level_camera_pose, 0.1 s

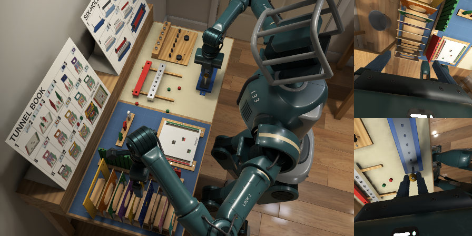R 172 1170 974, 0 100 -2, 96 0 -26, 19. L -54 984 425, 1 100 0, 26 0 97, 110. Base. Camera 2067, 3 84 54, 100 -4 0
R543793493500600498596500474019 L487746356501600500526500597110 B500500500

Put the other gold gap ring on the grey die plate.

R543794494500600498596500473000 L486746356
